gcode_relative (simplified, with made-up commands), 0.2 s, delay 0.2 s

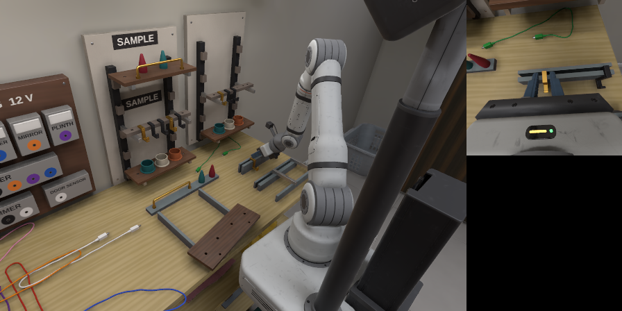R 528 -254 87, 70 5 -71, 7 -100 0, 22. Base. Camera -169 586 793, 59 -59 -55, -67 -74 8

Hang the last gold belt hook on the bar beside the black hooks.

G4 P0
